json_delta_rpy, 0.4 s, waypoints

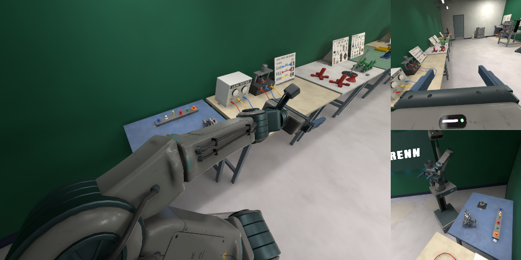R 348 -217 1251, 40 -90 -14, -91 -41 1, 110. Camera 5 144 1526, 71 -5 -70, -7 -100 0

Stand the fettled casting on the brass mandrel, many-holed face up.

{"arm": {"position": {"x": 40.1, "y": -9.9, "z": -38.6}, "rotation": {"roll": 11.5, "pitch": 11.9, "yaw": 21.8}}}
